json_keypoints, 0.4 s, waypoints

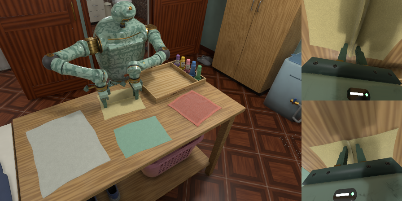R 487 -319 13, -1 0 -100, -99 15 1, 25. L 518 -115 13, 1 0 -100, -99 14 -1, 25. Base. Camera 1393 -556 795, -65 41 -64, 53 85 0
{"right": {"points": [487.6, -319.2, 133.2, 509.0, -322.2, 13.0, 464.5, -315.3, 13.4]}, "left": {"points": [517.0, -115.3, 133.2, 495.5, -112.1, 13.0, 540.2, -118.4, 13.4]}, "base": [0.0, 0.0, 0.000]}

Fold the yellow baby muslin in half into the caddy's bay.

{"right": {"points": [487.4, -319.7, 131.5, 502.8, -321.5, 11.3, 469.1, -316.4, 11.7]}, "left": {"points": [518.2, -114.6, 131.5, 501.8, -112.2, 11.5, 535.7, -117.0, 11.6]}, "base": [0.2, -0.3, 0.000]}
